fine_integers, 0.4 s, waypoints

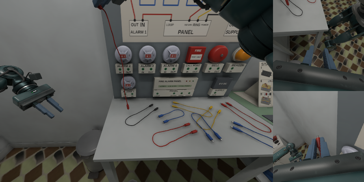R 565 113 517, 60 72 -35, 76 -65 -1, 12. L 427 331 140, -24 -67 -71, -94 34 0, 28. Base. Head -2 31. Camera 119 -3 426, 85 -3 -52, -3 -100 0
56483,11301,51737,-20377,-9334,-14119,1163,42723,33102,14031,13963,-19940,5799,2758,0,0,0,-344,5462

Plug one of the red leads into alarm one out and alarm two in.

56480,11298,51745,-20377,-9333,-14119,19,42723,33100,14035,13942,-19971,5791,2758,13,4,0,-344,5462
